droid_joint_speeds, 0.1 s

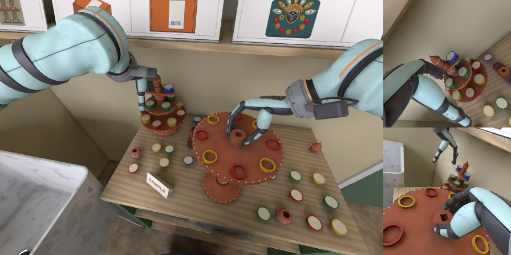R joints 72 69 -32 129 120 -79 68, 403 -84 1036, -29 35 -89, 77 64 0, 27, tips 13 21 104, 18 60 105, 3 61 105. L joints 93 65 -53 116 105 -113 106, 532 153 1035, 0 0 -100, -100 0 0, 81, tips 13 10 103, 18 -89 104, 3 -90 105. Torso joints 175. Base. Camera 194 4 1289, 67 5 -74, 6 -100 -1

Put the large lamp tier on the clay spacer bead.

[0.00, 0.00, -0.13, 0.21, -0.39, 0.00, 0.21, 0.85, 0.000, 0.000, 0.000, 0.000, 0.000, 0.000, 0.000, 0.000, 0.000, 0.00, 0.00, 0.00, 0.00, 0.00, 0.00, 0.00, 0.00, 0.000, 0.000, 0.000, 0.000, 0.000, 0.000, 0.000, 0.000, 0.000, 0.000, 0.000, 0.000, 0.00]
